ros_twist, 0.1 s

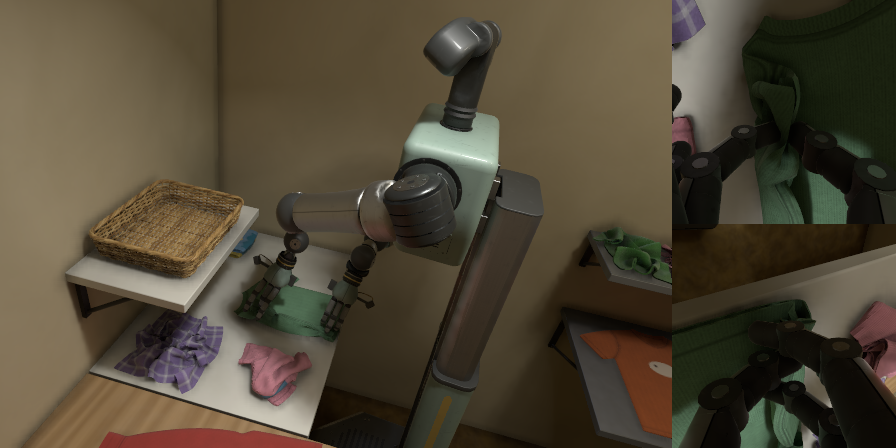R 256 -40 831, 18 56 -81, -14 83 54, 0, tips 0 5 142, 23 -13 139, 0 16 152, -23 -14 139. L 468 -26 844, 24 35 -91, -7 -92 -37, 2, tips 0 11 143, 23 -77 145, 0 -8 145, -23 -77 145. Base. Camera 49 944 1833, 20 -82 -53, -94 -31 13

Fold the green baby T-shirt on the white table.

right_twist: {linear: {x: -0.001, y: -0.006, z: -0.001}, angular: {x: 0.00, y: 0.00, z: 0.00}}
right_gripper: {position: 0.001}
right_thumb: {thumb_x: 0.000, thumb_y: 0.000, thumb_z: 0.000}
right_index: {index_x: 0.000, index_y: 0.000, index_z: 0.000}
right_middle: {middle_x: 0.000, middle_y: 0.000, middle_z: 0.000}
right_ring: {ring_x: 0.000, ring_y: 0.000, ring_z: 0.000}
left_twist: {linear: {x: -0.005, y: -0.012, z: 0.001}, angular: {x: 0.00, y: 0.00, z: 0.00}}
left_gripper: {position: 0.001}
left_thumb: {thumb_x: 0.000, thumb_y: 0.000, thumb_z: 0.000}
left_index: {index_x: 0.000, index_y: 0.000, index_z: 0.000}
left_middle: {middle_x: 0.000, middle_y: 0.000, middle_z: 0.000}
left_ring: {ring_x: 0.000, ring_y: 0.000, ring_z: 0.000}
cmd_vel: {linear: {x: 0.000, y: 0.000}, angular: {z: 0.00}}
